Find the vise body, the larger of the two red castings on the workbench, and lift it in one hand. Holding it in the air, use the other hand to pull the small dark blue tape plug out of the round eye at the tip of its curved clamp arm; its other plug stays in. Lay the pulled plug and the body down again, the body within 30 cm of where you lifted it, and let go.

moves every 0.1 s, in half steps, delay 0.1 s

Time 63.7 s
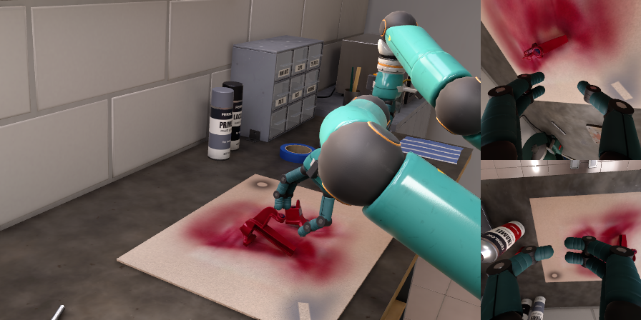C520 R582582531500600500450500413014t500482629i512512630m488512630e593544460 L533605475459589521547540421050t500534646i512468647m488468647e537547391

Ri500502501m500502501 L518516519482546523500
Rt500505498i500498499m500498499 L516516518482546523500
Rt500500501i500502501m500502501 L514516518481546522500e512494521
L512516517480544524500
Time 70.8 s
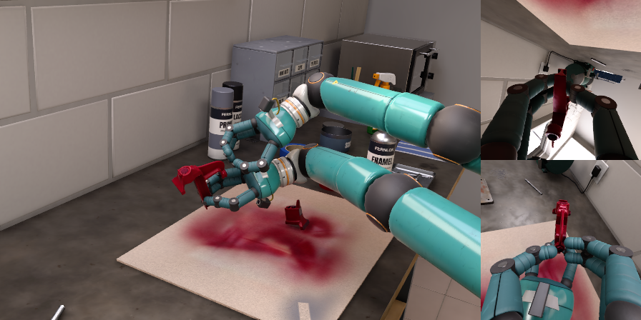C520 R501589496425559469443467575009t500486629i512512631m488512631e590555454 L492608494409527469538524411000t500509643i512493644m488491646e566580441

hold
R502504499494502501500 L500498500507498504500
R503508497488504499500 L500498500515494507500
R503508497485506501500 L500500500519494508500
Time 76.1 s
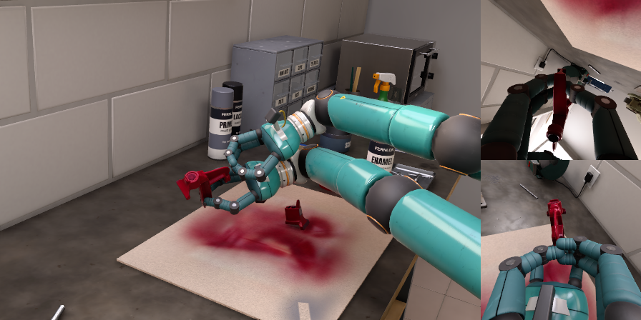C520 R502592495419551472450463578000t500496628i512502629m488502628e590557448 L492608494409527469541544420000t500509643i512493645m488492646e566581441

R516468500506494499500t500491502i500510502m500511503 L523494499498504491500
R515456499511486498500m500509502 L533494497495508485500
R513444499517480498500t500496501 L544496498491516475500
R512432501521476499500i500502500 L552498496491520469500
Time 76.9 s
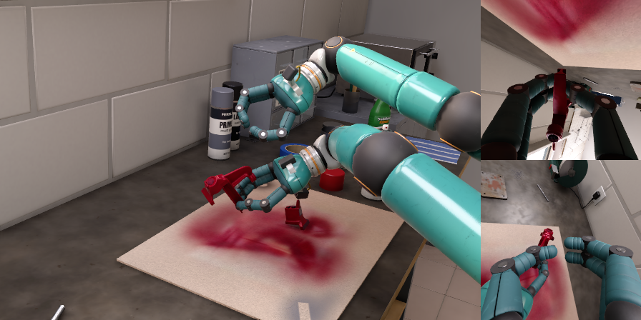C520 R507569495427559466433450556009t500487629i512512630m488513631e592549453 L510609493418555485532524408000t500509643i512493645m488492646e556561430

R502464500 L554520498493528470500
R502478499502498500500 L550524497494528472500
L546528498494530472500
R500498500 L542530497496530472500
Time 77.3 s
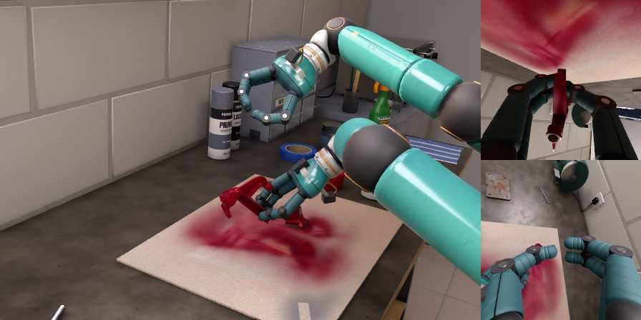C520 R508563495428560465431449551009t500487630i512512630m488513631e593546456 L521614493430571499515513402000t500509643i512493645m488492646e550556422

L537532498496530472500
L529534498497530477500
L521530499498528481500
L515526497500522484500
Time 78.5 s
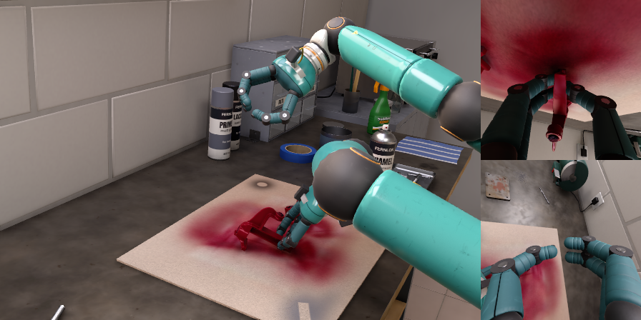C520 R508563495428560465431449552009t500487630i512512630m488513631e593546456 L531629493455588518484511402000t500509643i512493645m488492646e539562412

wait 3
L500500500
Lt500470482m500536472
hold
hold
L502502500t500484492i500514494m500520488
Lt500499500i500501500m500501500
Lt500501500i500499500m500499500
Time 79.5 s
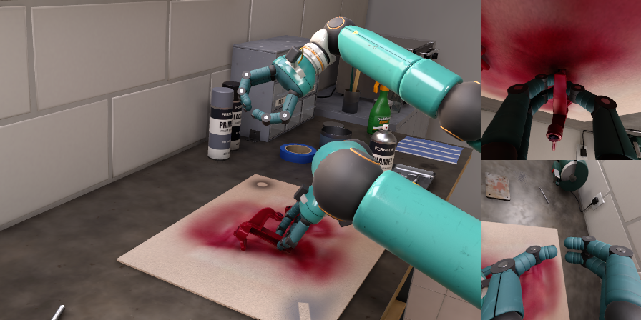C520 R508563495428560465431449552009t500487630i512512630m488513631e593546456 L531629493455587518484511402001t500510643i512493644m488491646e539562411

Lt500502500i500497501m500498500
Lt500503499i500496500m500498499
Lt500508500i500491500m500491499
Lt500520501i500479501m500481499
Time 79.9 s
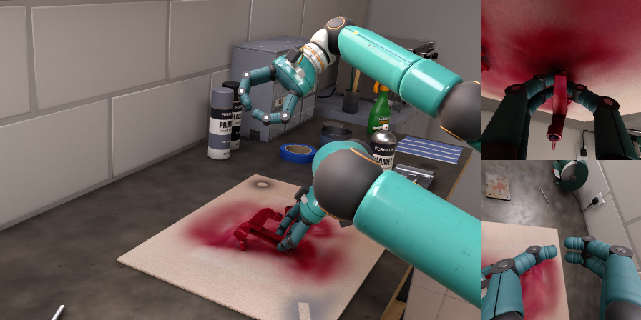C520 R508563495428560465431449552009t500487630i512512630m488513631e593546456 L532629493455587517484511402008t500513644i512489645m488487647e539562412

Lt500523501i500477501m500478499
Lt500514501i500484501m500486500
Li500493501
Lm500499501
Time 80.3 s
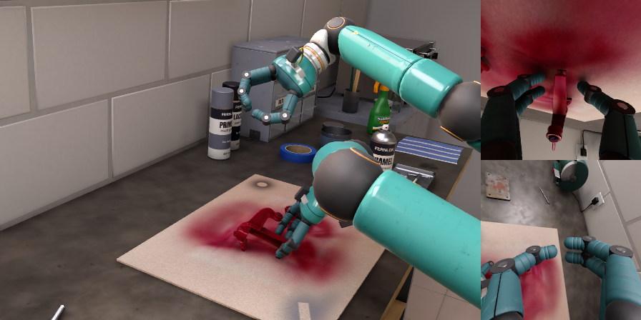C520 R508563495428560465431449552009t500487630i512512630m488513631e593546456 L532629493454587517484511402050t500534645i512468646m488467646e540562412

hold
L500498500
L500494500
L504490499500498502500
L513484499498496508500
L522478501497494514500
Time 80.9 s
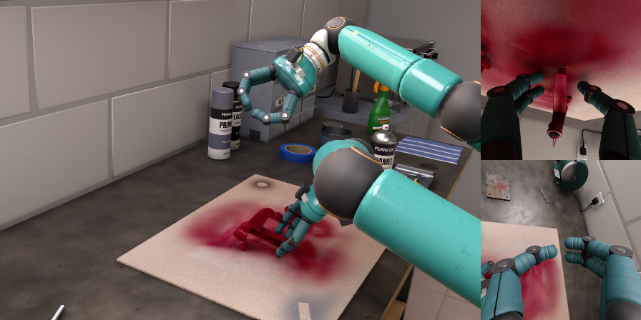C520 R508563495428560465431449552009t500487630i512512630m488513631e593546456 L532628493454587517484511402050t500534645i512467647m488467647e540561412

L533470501494492519500
L539464501493490523500
L541462501493490523500
L534466502493490521500
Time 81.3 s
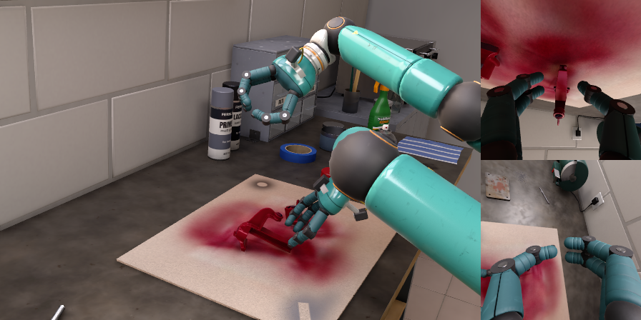C520 R508563495428560465431449552009t500487630i512512630m488513631e593546456 L537623492444582512488506401050t500534645i512467647m488467647e546556418

L527474500494492515500
L516484500496496509500
hold
hold
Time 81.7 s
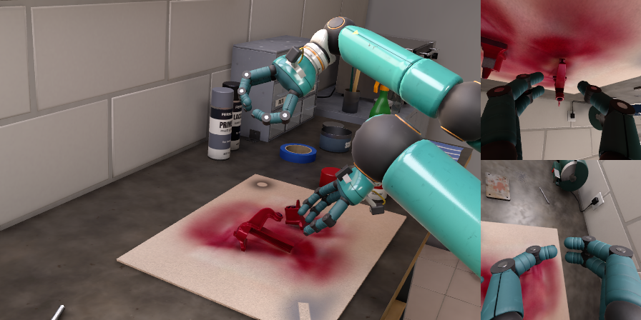C520 R508563495428560465431449552009t500487630i512512630m488513631e593546456 L544616492432573504494500400050t500534645i512467647m488467647e554553424

hold
L485514501t500496501i500506500m500505500
L469528501500504498500
L457540500500506498500t500495500i500506500m500505500
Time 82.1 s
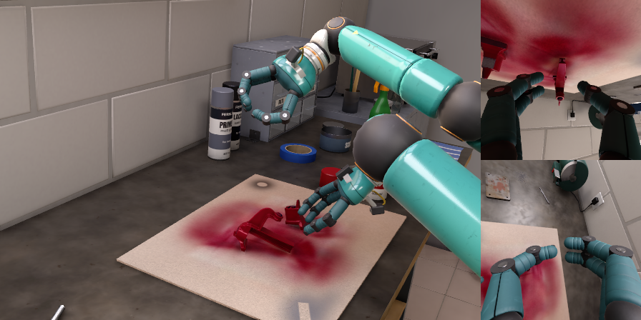C520 R508563495428560465431449552009t500487630i512512630m488513631e593546456 L542617492432573504494500400049t500533645i512467647m488468647e553553424

L455542500t500494500i500506500m500505500
L463540502500502500500t500494500i500506500m500505500
L470532503t500495500i500506500m500505500
L479522501t500494500i500506500m500505500
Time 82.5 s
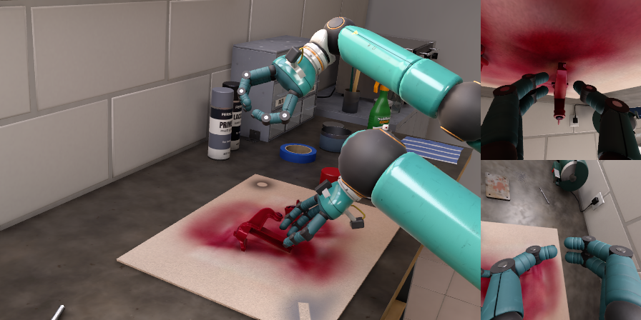C520 R508563495428560465431449552009t500487630i512512630m488513631e593546456 L534625493433574506491500400035t500527646i512475647m488474647e549558422

L487512501t500494500i500506500m500505500
Lt500495500i500506500m500505500
Lt500494500i500506500m500505500
L500500500t500494500i500506500m500505500
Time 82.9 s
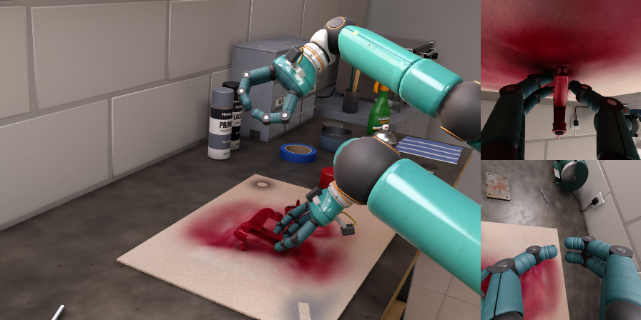C520 R508563495428560465431449552009t500487630i512512630m488513631e593546456 L530629493433574506491500400022t500520646i512482647m488480647e548561422

Lt500495500i500506500m500505500
Lt500494500i500506500m500505500
Lt500497500i500506500m500505500
Lt500500499i500501499m500506500
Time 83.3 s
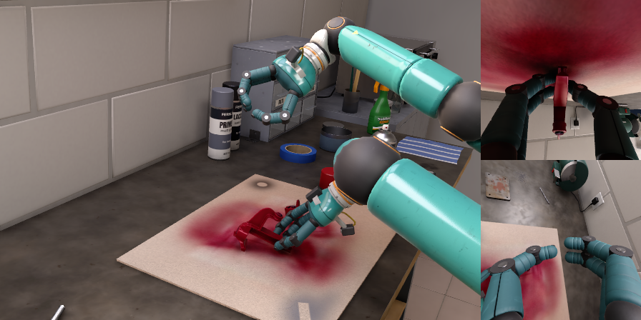C520 R508563495428560465431449552009t500487630i512512630m488513631e593546456 L531629493433574507491500400011t500514646i512488648m488486647e548561422

Lt500490496i500509496m500507497
Lt500474486i500520490m500517491
Lt500463476i500529484m500526485
Lt500469481i500527486m500522488
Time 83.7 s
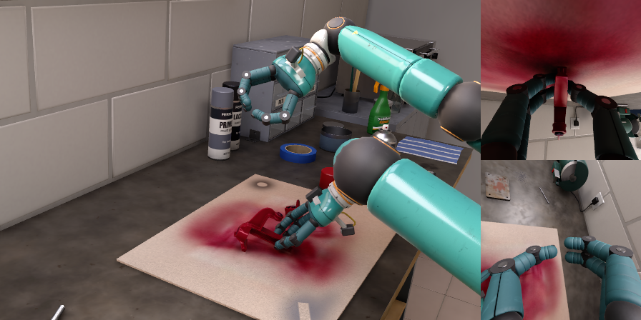C520 R508563495428560465431449552009t500487630i512512630m488513631e593546456 L531629493433574507491500400005t500511645i512489647m488489646e548561422

Lt500472483
Lt500475485i500526486m500521489
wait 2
R495508513498500500500 L500488500
R491520529494502499500 L498476500500498502500
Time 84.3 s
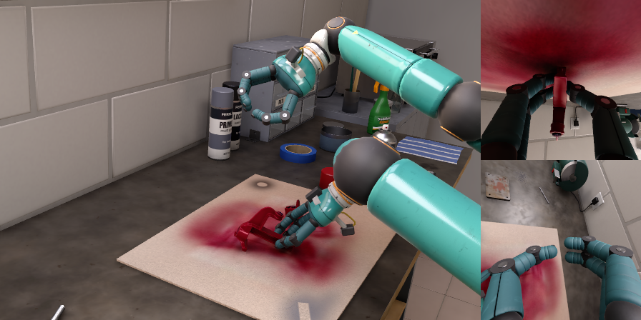C520 R508563495428560465431449552009t500487630i512512630m488513631e593546456 L531629493433574506491500400004t500510644i512488647m488489646e548561422

R492536543488508497500 L494464501498492510500t500473484i500528485m500523488
R498548545482514496500 L487456501496484518500t500470481i500531483m500526486
R507558532477518495500 L475452502494476525500t500467477i500533480m500529483
R515562516473520494500 L459454501494472534500t500465475i500535479m500530482
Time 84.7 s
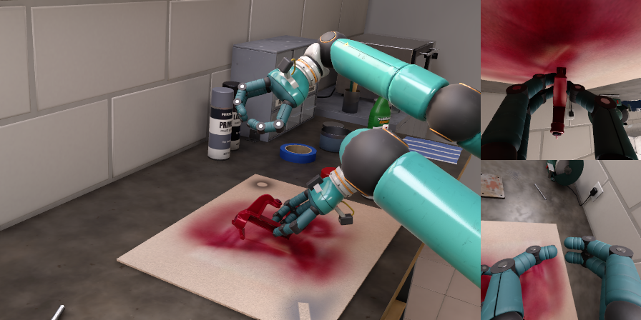C520 R506570503428559464433455559009t500487630i512512630m488513631e591548462 L529622493428570501497499400004t500510644i512489647m488489646e551558424

R517566496473520494500 L445464500495472538500
R517562479475518494500 L434474499495472538500t500466476
R508552473477516493500 L427482497495472538500
R500542473481512494500 L427486497495474538500
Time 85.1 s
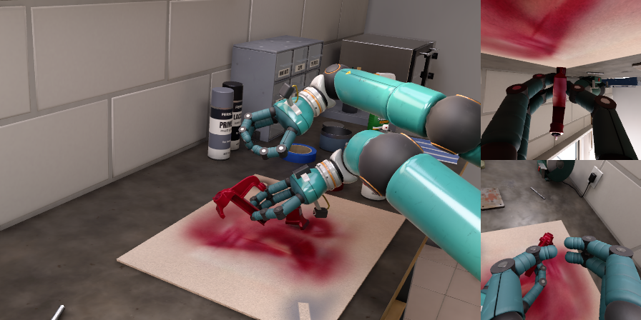C520 R510585502424554463443473578009t500487630i512512630m488513631e590552458 L515614492414547479522497402003t500509643i512488647m488489646e559562433

R495532476489506495500 L437488498496478536500
R492522482496502499500 L449486500497482532500
R494510490498502500500 L461486499499488524500
R499502498 L476488499498492516500
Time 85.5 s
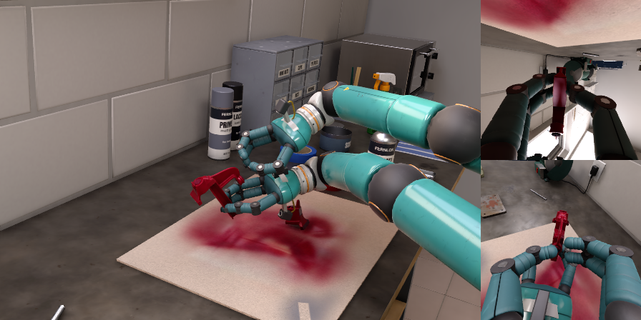C520 R509591497424553463446480582009t500487630i512512630m488513631e590554453 L501610492410524464538502407003t500509643i512488647m488489646e567576441

L488492499498496510500
Lt500467477i500535478
hold
hold
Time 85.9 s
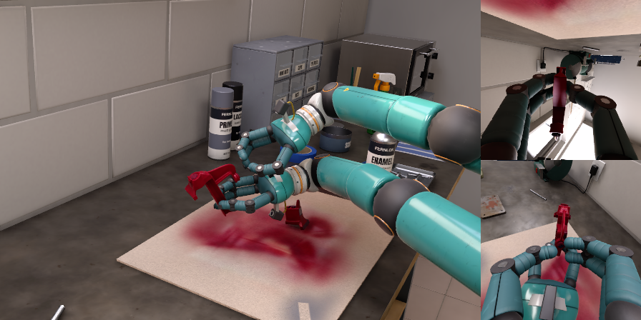C520 R508591497424553463446481582009t500487630i512512630m488513631e590555453 L499609492410519461540503408003t500509643i512489647m488489646e570583443

R496506499
R494514501502498499500 L500498500
R492520500503498497500
R490518500501500496500
R490514498501500496500
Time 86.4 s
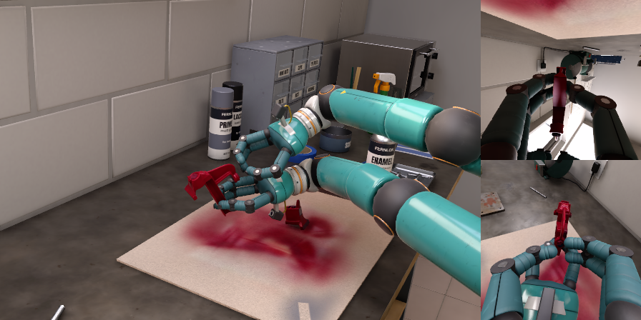C520 R507594497425554463445480581009t500487630i512512630m488513631e589556454 L499609492410519461540503408003t500509643i512489647m488489646e570583443

R492510498
R493506496
R495504497
R497502497
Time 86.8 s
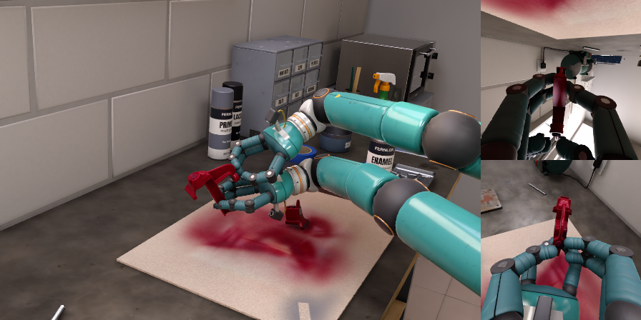C520 R505596497426556463445481581009t500487630i512512630m488513631e588557454 L499609492410519461540503408003t500509643i512489647m488489646e570583443

R499502498 Lt500468478i500536478m500530481
hold
hold
hold
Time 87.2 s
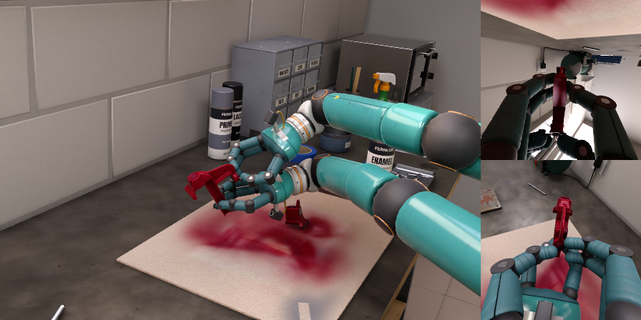C520 R505596496426556463445481581009t500487629i512512630m488513631e588558454 L499609492410519461540503408003t500509643i512489647m488489646e570583443

R502502500
hold
R502502500
hold
hold
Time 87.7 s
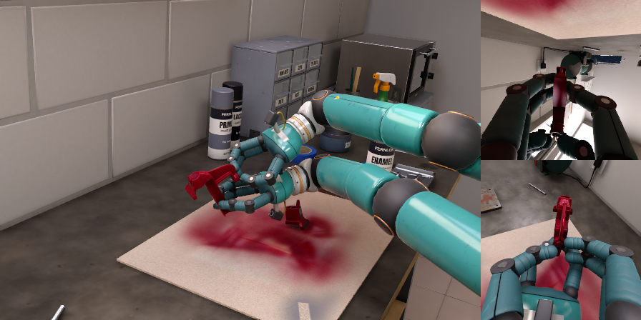C520 R505597497426556463445481581009t500487629i512513631m488513631e588558454 L499609492410519461540503408003t500509643i512489647m488489646e570583443

R500500500
Rt500504500i500496500m500496500
Rt500505500i500495500m500495500
R500502500t500501500i500499500m500495500
R500502500t500499499i500500499m500495499
Rt500502498i500497498m500498499
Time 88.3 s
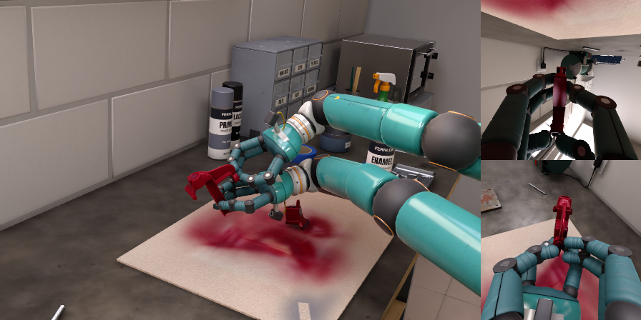C520 R505597497426556463445481581005t500488630i512512632m488508631e588558454 L499609492410519461540503408003t500509643i512489647m488489646e570583443

Rt500508496i500493497m500496497 Lt500468479i500536477m500530481
Rt500513493i500489495m500493495
Rt500514491i500487493m500492495
Rt500514491i500485492m500493496
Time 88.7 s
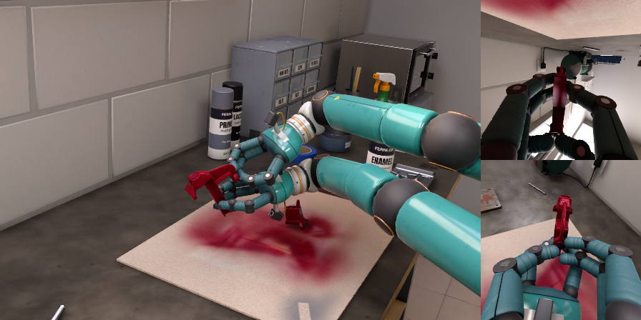C520 R505597497426556463445481581001t500489630i512513632m488503627e588558454 L499609492410519461540503408003t500509643i512489647m488489646e570583443

Rm500496498
Ri500484492m500497499
Rt500514490i500483491
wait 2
R500500500503506505500
R502500500504512507500
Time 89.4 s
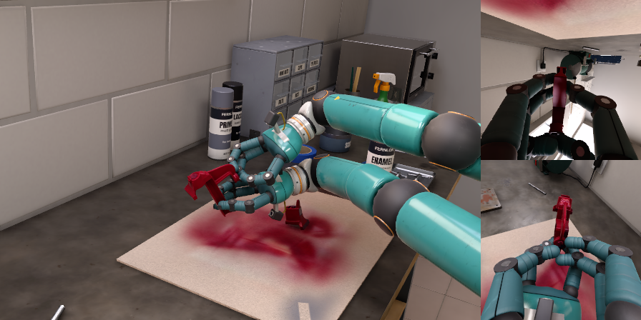C520 R505597497426556463445481581000t500490630i512513632m488500626e588558454 L499609491410519461540502408003t500509643i512489647m488489646e570583443

R502500500 Lt500469480i500536476
hold
hold
Rt500511493i500486493
